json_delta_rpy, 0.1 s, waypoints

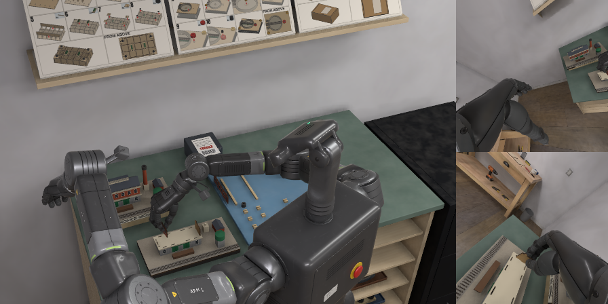R 522 44 121, 5 9 -100, 31 95 10, 0, tips 15 41 124, 24 54 125, 6 54 125, -10 40 58, -20 38 54. L 383 397 500, 0 0 -100, -100 0 0, 96, tips 15 12 123, 21 -106 124, 4 -106 125, -13 -107 122, -28 -104 102. Base. Camera -587 888 1454, 56 -57 -60, -71 -71 1

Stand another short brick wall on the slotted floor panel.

{"right": {"position": {"x": 9.7, "y": 19.9, "z": -23.6}, "rotation": {"roll": 0.2, "pitch": -0.6, "yaw": -3.6}, "thumb": {"thumb_x": 1.8, "thumb_y": 13.8, "thumb_z": -4.8}, "index": {"index_x": -1.6, "index_y": -6.6, "index_z": -2.6}, "middle": {"middle_x": -1.2, "middle_y": -6.7, "middle_z": -3.6}, "ring": {"ring_x": -0.2, "ring_y": 0.1, "ring_z": -0.7}, "little": {"little_x": 0.7, "little_y": 0.0, "little_z": 0.4}}, "left": {"position": {"x": -0.5, "y": -1.0, "z": 0.3}, "rotation": {"roll": 0.1, "pitch": -0.2, "yaw": 0.0}}, "base": {"forward": 0.2, "left": 0.4, "turn_left": 0.0}}
